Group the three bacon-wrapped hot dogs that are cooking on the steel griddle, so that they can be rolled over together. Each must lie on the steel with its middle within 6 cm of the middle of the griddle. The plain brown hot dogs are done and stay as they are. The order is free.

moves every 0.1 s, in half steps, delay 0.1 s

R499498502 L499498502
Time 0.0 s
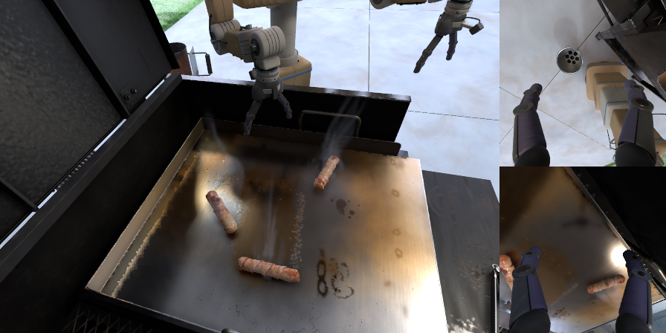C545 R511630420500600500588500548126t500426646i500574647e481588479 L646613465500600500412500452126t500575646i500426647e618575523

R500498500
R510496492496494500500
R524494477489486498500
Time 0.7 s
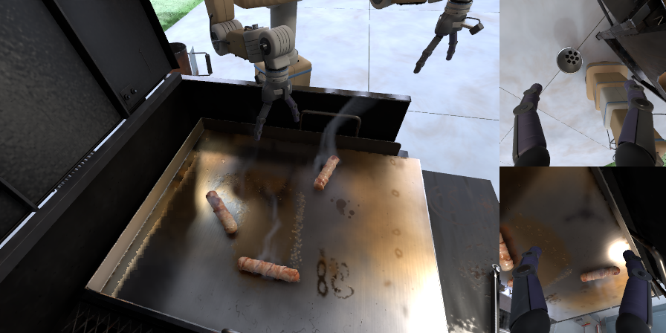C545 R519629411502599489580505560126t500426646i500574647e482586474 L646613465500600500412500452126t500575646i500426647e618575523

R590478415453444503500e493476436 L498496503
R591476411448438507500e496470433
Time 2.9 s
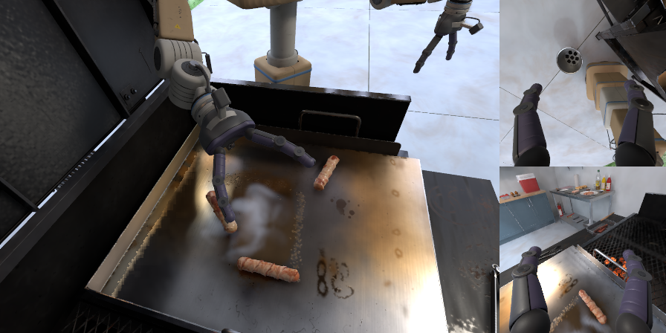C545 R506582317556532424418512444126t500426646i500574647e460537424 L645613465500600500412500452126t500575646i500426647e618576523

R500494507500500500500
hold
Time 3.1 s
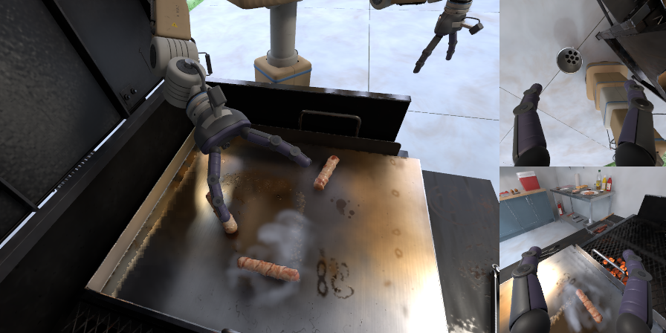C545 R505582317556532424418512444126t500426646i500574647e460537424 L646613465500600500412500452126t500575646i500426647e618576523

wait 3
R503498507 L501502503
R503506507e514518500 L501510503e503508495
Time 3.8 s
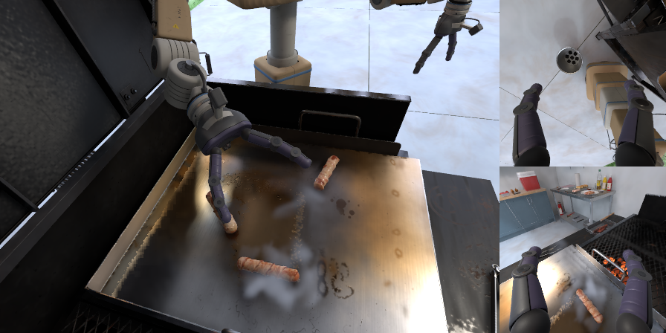C545 R506583317556532424418512444126t500426646i500574647e461538424 L645614465500600500412500452126t500575646i500426647e618576523

R500534507e509546501 L501538503e502536497
R500544507e516556501 L501546503e500540496
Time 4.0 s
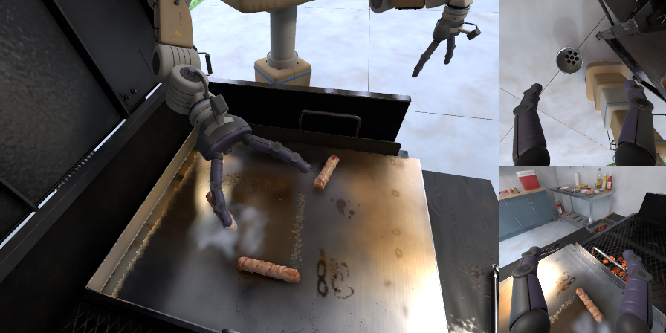C545 R506586317556532424418512444126t500426646i500574647e460541424 L646617465500600500412500452126t500575646i500426647e618580523

R500548507e521562501 L500552504e499542497
R500546507e519560503 L500550504e499542497
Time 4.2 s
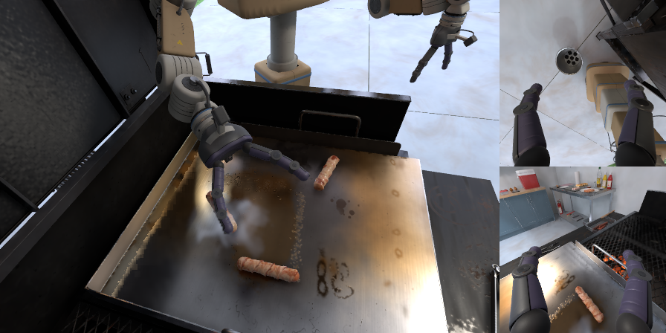C545 R506593317556532424418512444126t500426646i500574647e462549424 L646624465500600500412500452126t500575646i500426647e618586524

R502540508e513552501 L500544504e500540496
R500536507e506546499 L501538503e499540494
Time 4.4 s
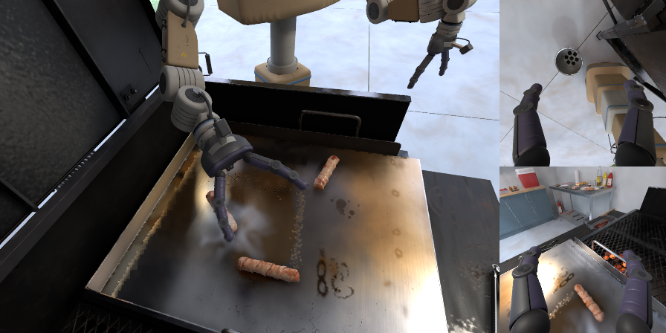C545 R506597317556532424418512444126t500426646i500574647e462552424 L646628465500600500412500452126t500575646i500426647e618589524

R501534506e503544499 L501538503e500540493
R500538507e506546499 L501540503e499540494
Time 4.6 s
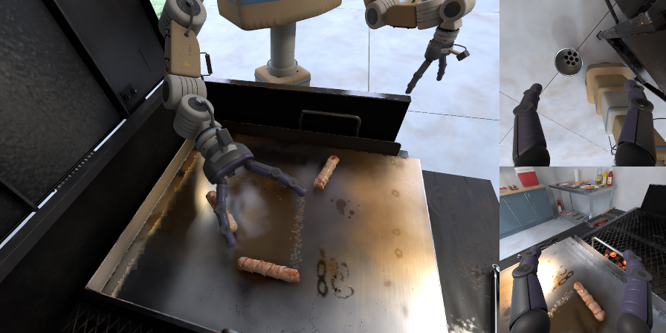C545 R506601317556532424418512444126t500426646i500574647e462556424 L646632465500600500412500452126t500575646i500426647e618593524

R502538508e507546500 L501540503e500542496
R503536507e507546500 L501540503e499542494
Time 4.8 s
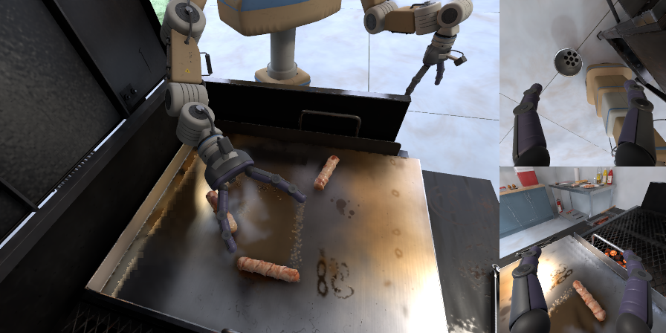C545 R506606317556532424418512444126t500426646i500574647e462561424 L646637465500600500412500452126t500575646i500426647e618598524

R501538506e509548501 L501542503e499542494
R500540507e506548499 L500544504e499544494
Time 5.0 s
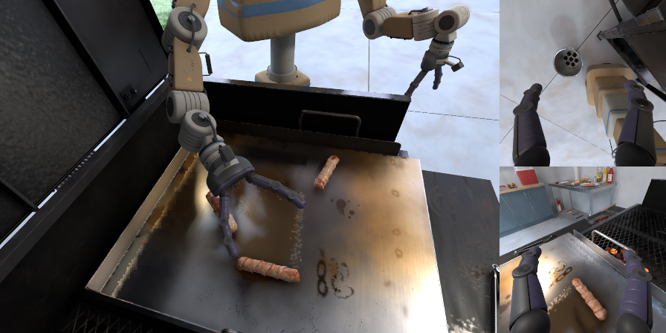C545 R506610317556532424418512444126t500426646i500574647e462565424 L646641465500600500412500452126t500575646i500426647e618602524

R500538507e506546499 L500542504e499544494
R500538507e506548499 L501542503e499542494
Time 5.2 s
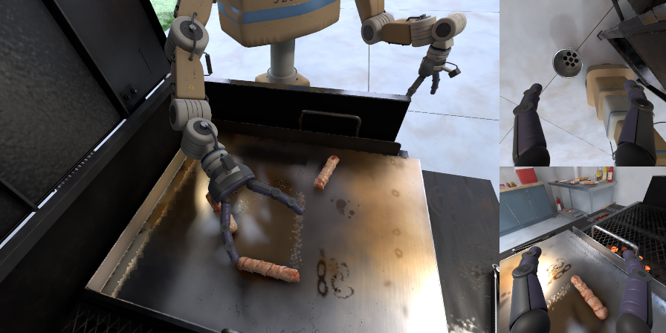C545 R506615317556532424418512444126t500426646i500574647e462570424 L645646465500600500412500452126t500575646i500426647e618607524

R502542508e507550500 L501544503e496542495
R500536507e506544499 L501540503e497540493
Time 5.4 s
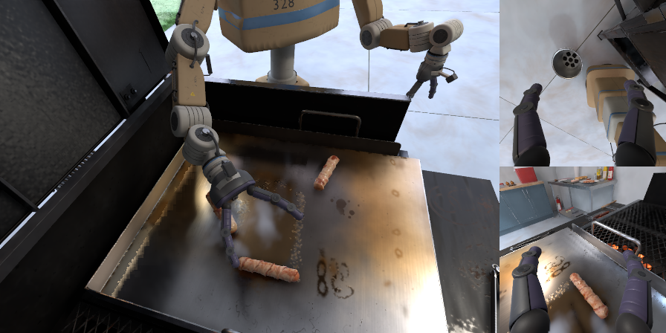C545 R506619317556532424418512444126t500426646i500574647e461574424 L645651465500600500412500452126t500575646i500426647e617612524

R500536507e506544499 L501540503e496542495
R501534506e504544498 L501540503e497542493
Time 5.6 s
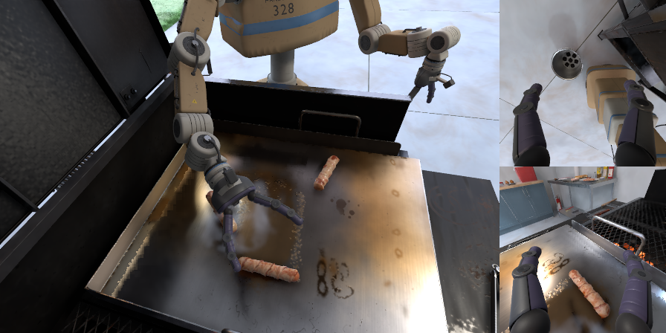C545 R506624317556532424418512444126t500426646i500574647e461579424 L646655465500600500412500452126t500575646i500426647e617617523

R501538506e503548499 L501542503e495544492
R501538506e503546499 L501542503e493544493
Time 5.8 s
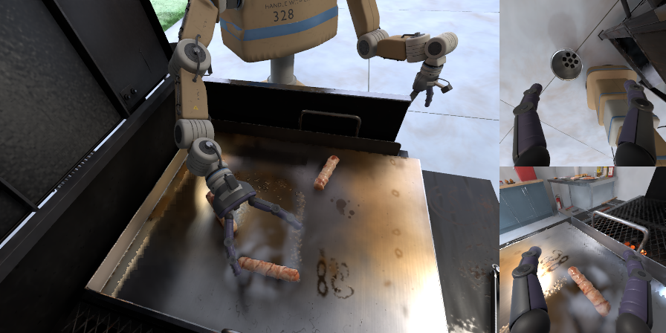C545 R506628317556532424418512444126t500426646i500574647e461583424 L646659465500600500412500452126t500575646i500426647e617621523

R500540507e504546498 L501542503e493544493
R500536507e502542497 L501540503e497542493
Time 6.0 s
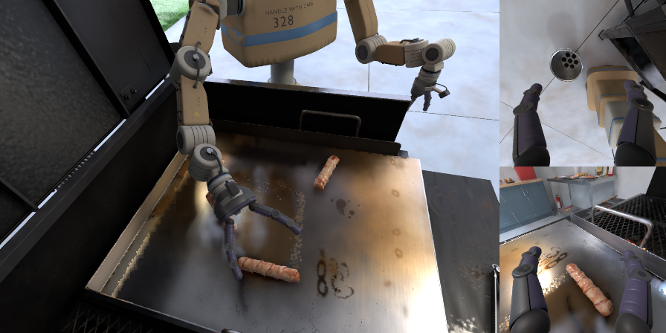C545 R506633317556532424418512444126t500426646i500574647e460587424 L646664465500600500412500452126t500575646i500426647e616626523

R501536506e501542498 L501540503e502542497
R501532506e498540496 L501538503e507542497
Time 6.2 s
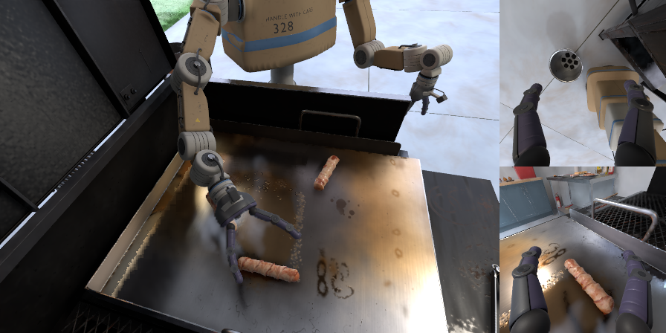C545 R506637317556532424418512444126t500426646i500574647e460591423 L646669465500600500412500452126t500575646i500426647e615631522

R501526506e493534496 L500532504e507542497
R501512506e497522498 L501520503e505526496
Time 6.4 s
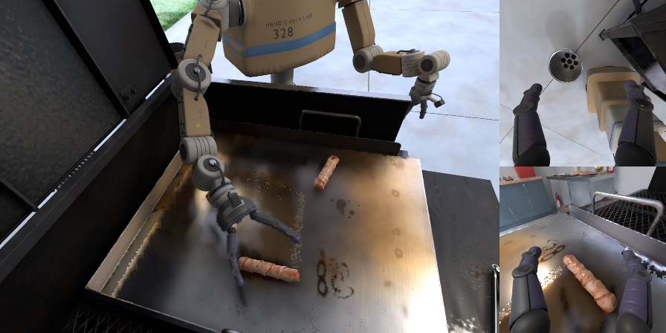C545 R506642317556532424418512444126t500426646i500574647e459595423 L646673465500600500412500452126t500575646i500426647e616636523

R501504506 L501510503e502510497
hold
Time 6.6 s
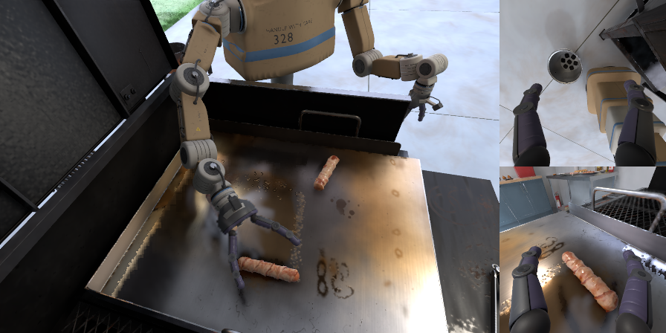C545 R506644317556532424418512444126t500426646i500574647e457597423 L645675465500600500412500452126t500575646i500426647e616639522

hold
hold
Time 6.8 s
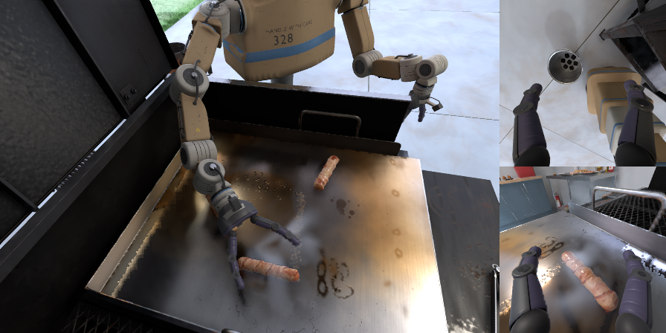C545 R506644317556532424418512444126t500426646i500574647e457597423 L646676465500600500412500452126t500575646i500426647e616639522

R500500507t500502500i500498500
R500502507501500503500t500512500i500488500
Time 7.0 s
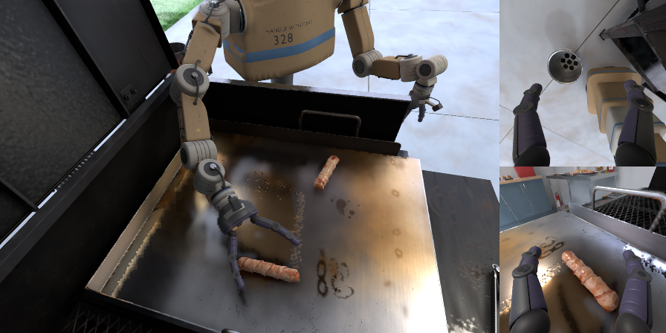C545 R506644317556532424418512444126t500426646i500574647e457597423 L646676465500600500412500452126t500575646i500426647e616639522

R500504507503500507500
R500506507505500510500t500510500i500489500
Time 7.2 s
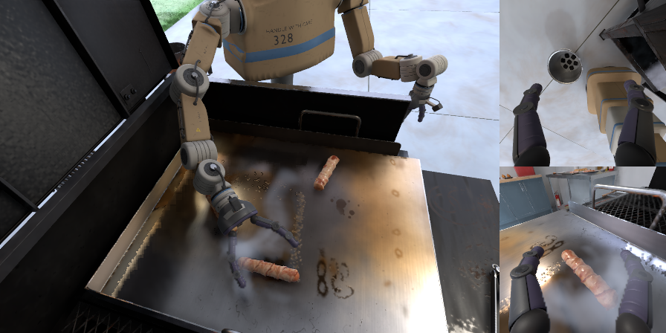C545 R506645318556533424418511444117t500433647i500566647e457597423 L646676465500600500412500452126t500575646i500426647e616639522

R499510509505500510500t500507499i500490499
R497512508505500510500t500506500i500489500
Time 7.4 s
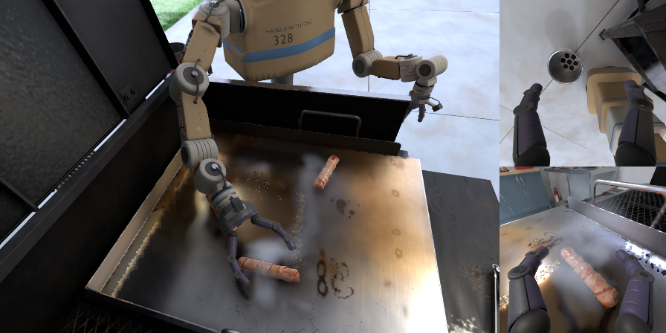C545 R506646318555536425417509444105t500439646i500560647e457596423 L646676465500600500412500452126t500575646i500426647e616639522

R497512508507500512500t500506500i500489500
R499510509507498512500t500506500i500488500
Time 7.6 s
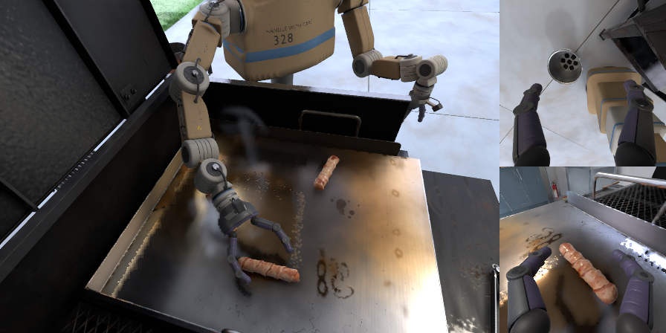C545 R505648318553540425417507445094t500443646i500553647e458596422 L646676465500600500412500452126t500575646i500426647e616639522

R501510510507498512500t500507500i500489500
R500512507505500510500t500508500i500488500
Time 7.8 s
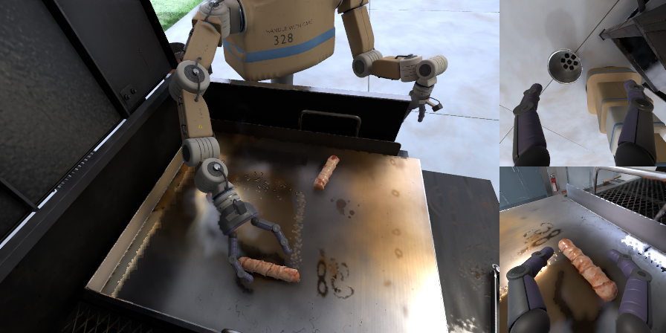C545 R505649319552544427417505444083t500446646i500547647e458595422 L646676465500600500412500452126t500575646i500426647e616639522

R500510507505500510500t500508500i500495500
R497510508505500510500t500508500i500495500
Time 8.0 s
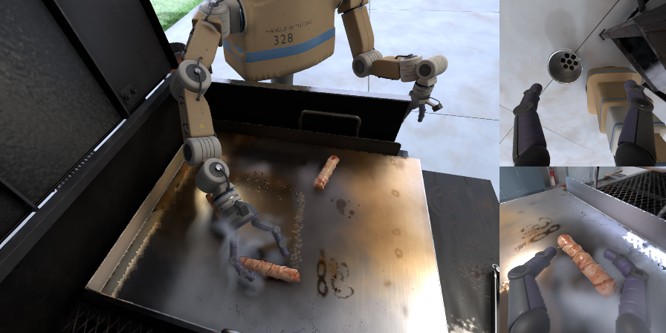C545 R505651319550547428417503444072t500451646i500540647e459594422 L646676465500600500412500452126t500575646i500426647e616639522

R499510509508498510500t500508500i500497500
R500512507506498509500t500508500i500497500
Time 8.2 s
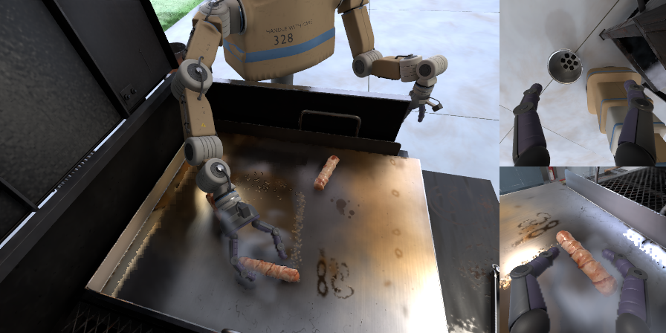C545 R504653319549550429417501444066t500456646i500539647e460594421 L646676465500600500412500452126t500575646i500426647e616639522

R501512506503500507500t500500499i500494500
R500512507502500504500t500503499i500488498
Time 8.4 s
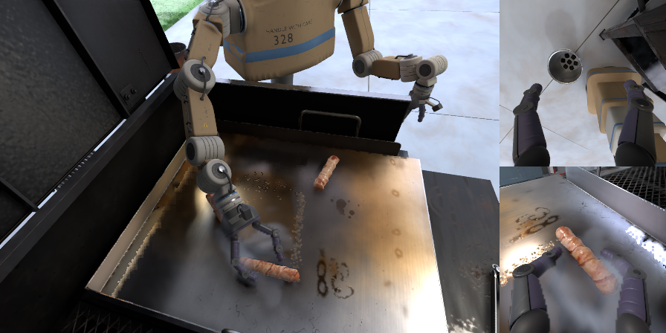C545 R505655319548553430418500443059t500461646i500537647e462594421 L646676465500600500412500452126t500575646i500426647e616639522

R500508507t500510500i500490500
R501502506t500512500i500488500
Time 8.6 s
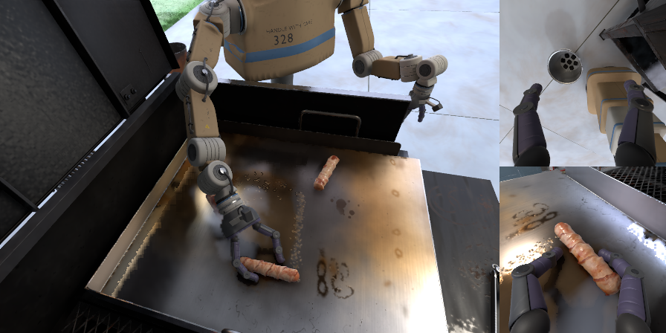C545 R505656320548554431418500443052t500461645i500530646e463595421 L646676465500600500412500452126t500575646i500426647e616639522

Rt500512501i500489501
Rt500512500i500490500
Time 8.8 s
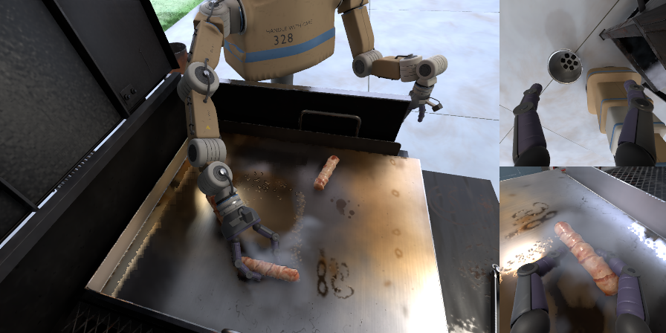C545 R505656319548554431418500443038t500470646i500525647e464596421 L646676465500600500412500452126t500575646i500426647e616639522

Rt500511500i500495500
Rt500503499i500495499
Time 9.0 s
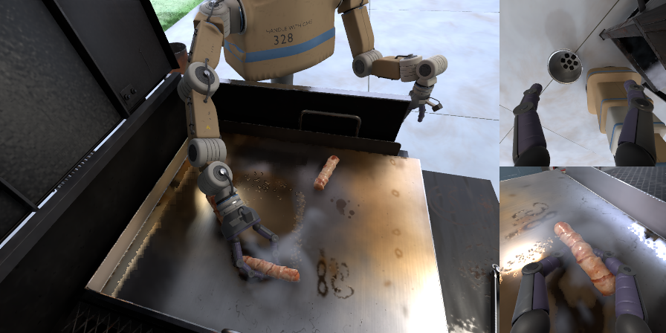C545 R505656319548554431418500443028t500475647i500520647e464596421 L646676465500600500412500452126t500575646i500426647e616639522

Rt500506498i500489497
Rt500509497i500484495
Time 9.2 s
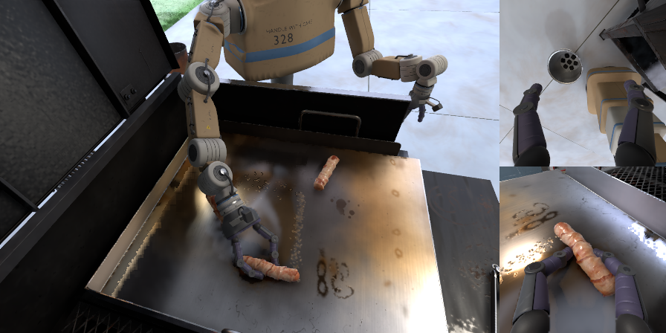C545 R505656319548554431418500443026t500477646i500520647e464596421 L646676465500600500412500452126t500575646i500426647e616639522

Ri500485495
Rt500509497
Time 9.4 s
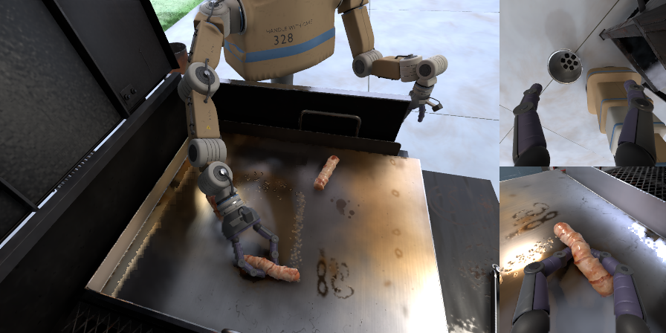C545 R505657319548554431418500443018t500479646i500513645e464596421 L646676465500600500412500452126t500575646i500426647e616639522

Rt500509497i500491497
hold
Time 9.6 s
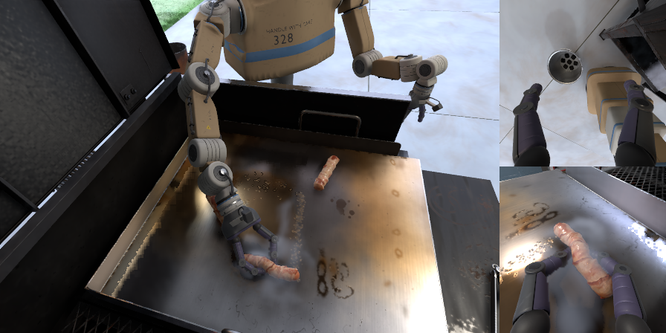C545 R505657319548554431418500443014t500480645i500511644e464596421 L646676465500600500412500452126t500575646i500426647e616639522

Ri500492497
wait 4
Ri500492498
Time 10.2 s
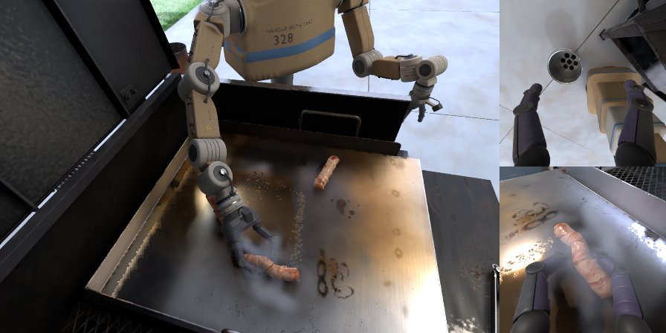C545 R505657319548554431418500443012t500481645i500510644e464596421 L646676465500600500412500452126t500575646i500426647e616639522

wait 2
Rt500507498i500494498
Rt500505499i500496499
Rt500504500i500499500
R498496506t500503499i500499500
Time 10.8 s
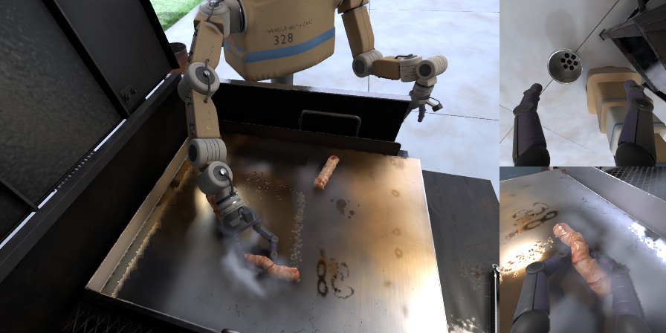C545 R505657319548554431418500443012t500481646i500509645e464596421 L646676465500600500412500452126t500575646i500426647e616639522

R498486506t500503499i500499500
R498470506t500502499i500499500
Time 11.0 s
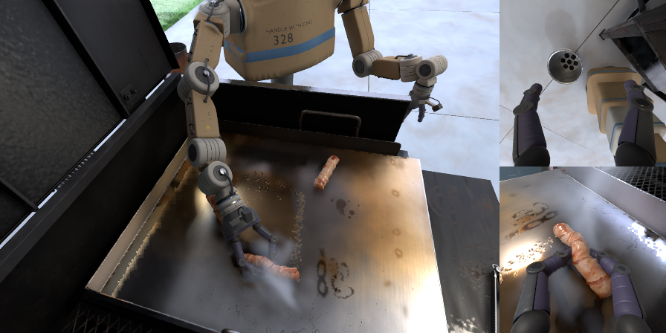C545 R505656320548554431418500443014t500481646i500511646e464596421 L646676465500600500412500452126t500575646i500426647e616639522

R501444506i500499500
R503426507i500499500
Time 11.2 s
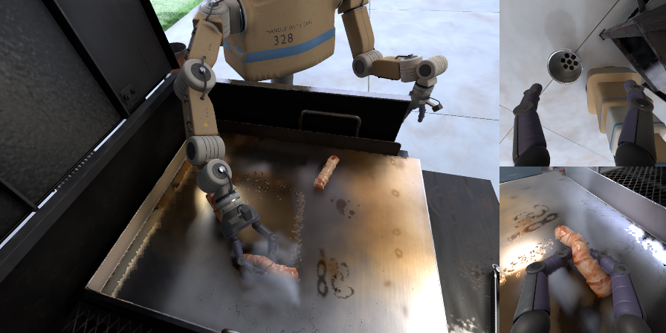C545 R504654320547554431418500443015t500480646i500512646e462593421 L646676465500600500412500452126t500575646i500426647e616639522

R501434506t500502500i500499500
R500452504
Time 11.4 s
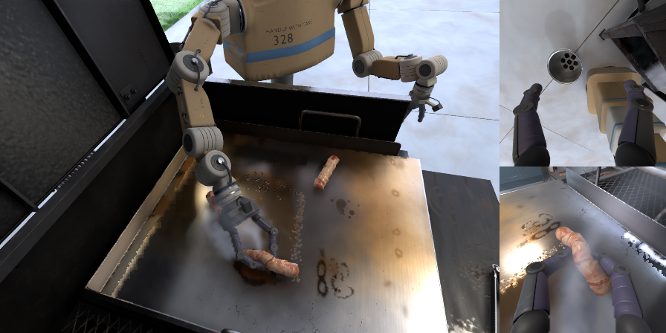C545 R505646320547554431417500444016t500480646i500513647e459588421 L646676465500600500412500452126t500575646i500426647e616639522

R500476504
hold
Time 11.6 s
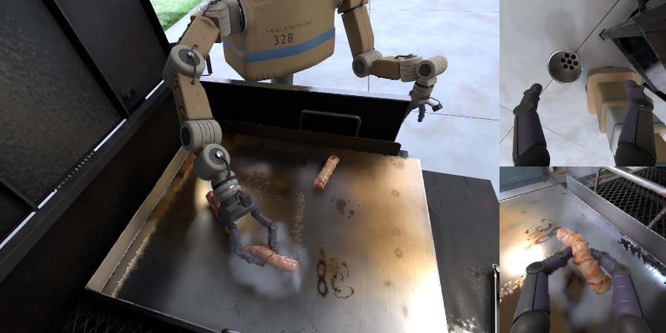C545 R504643320547554431417500444017t500479647i500513647e457584421 L646676465500600500412500452126t500575646i500426647e616639523

hold
hold
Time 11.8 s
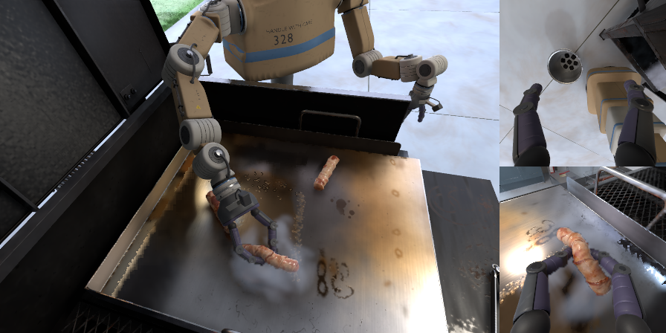C545 R504642320547554431418500443017t500479647i500513647e457583421 L646676465500600500412500452126t500575646i500426647e616639522

hold
R501494506
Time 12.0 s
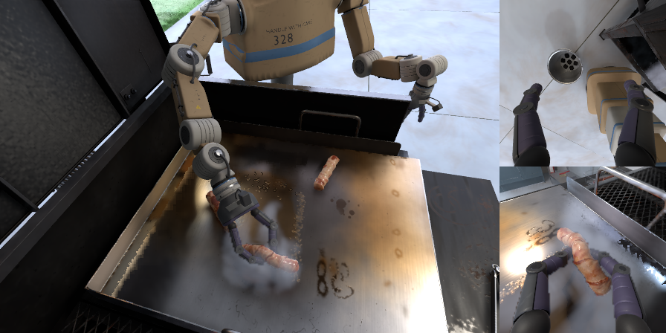C545 R504642320547554431418500443017t500479647i500513647e457583421 L646676465500600500412500452126t500575646i500426647e616639522

R502492508
R502490508
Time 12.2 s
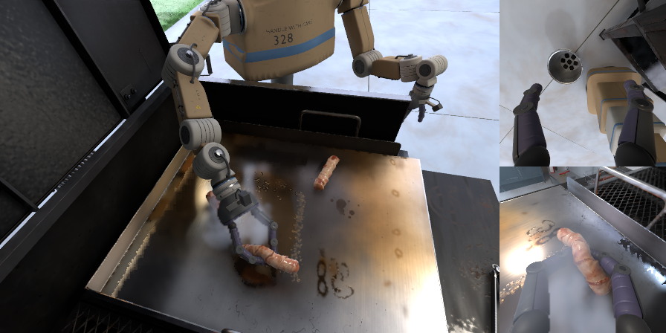C545 R505642320547554431418500443017t500479647i500513647e457583421 L646676465500600500412500452126t500575646i500426647e616639523

hold
hold
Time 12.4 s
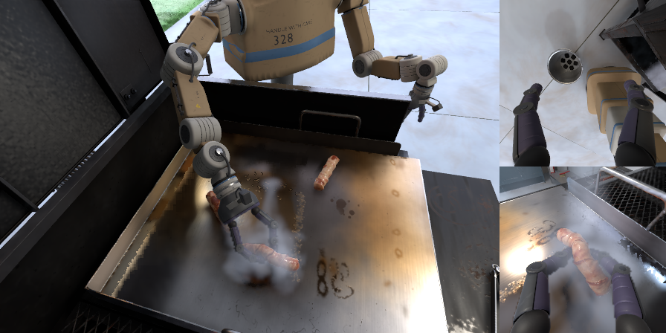C545 R505642320548554431418500443017t500479647i500513647e456583421 L646676465500600500412500452126t500575646i500426647e616639523

hold
hold
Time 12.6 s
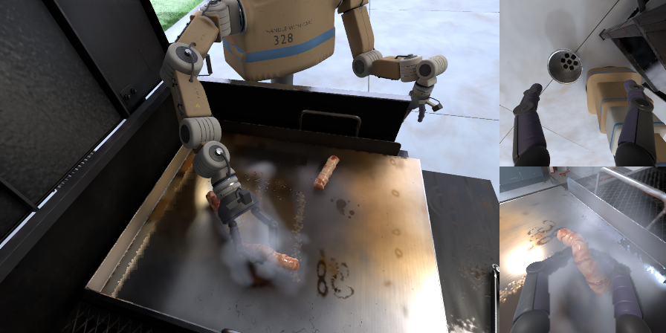C545 R505642320547554431418500443017t500479647i500514647e456583421 L646676465500600500412500452126t500575646i500426647e616639523

R507494519504506500500
R517494532509514501500
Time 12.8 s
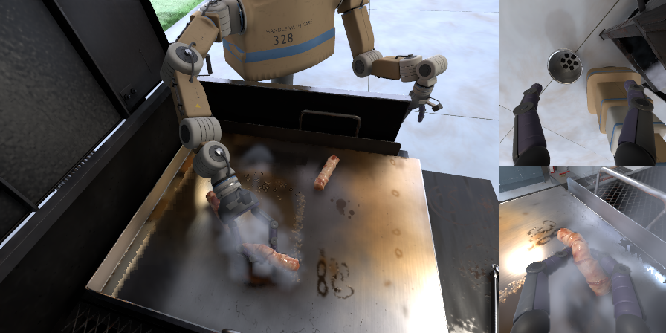C545 R505642320547554431417500444017t500479647i500514647e456583421 L646676465500600500412500452126t500575646i500426647e616639523

R532492554517528504500i500498499
R542494568523538505500
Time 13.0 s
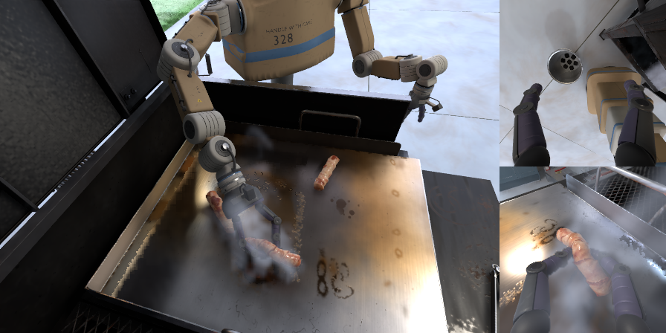C545 R507642324543557430414502449017t500479647i500514647e455580421 L645676465500600500412500452126t500575646i500426647e616639523

R550494577523546505500
R552496581523552505500 L501498503
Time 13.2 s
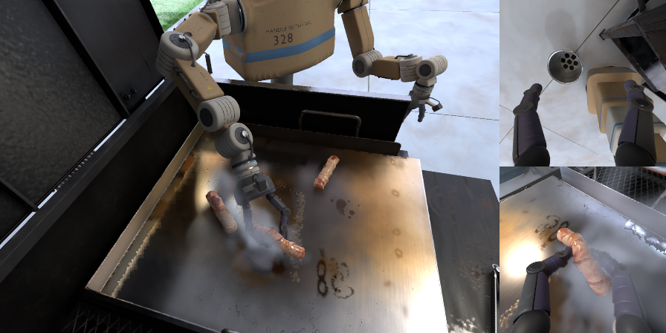C545 R511642331532564430408504462018t500479647i500514647e455575421 L646676465500600500412500452126t500575646i500426647e616639523

R556496583520556506500
R556496583515558507500
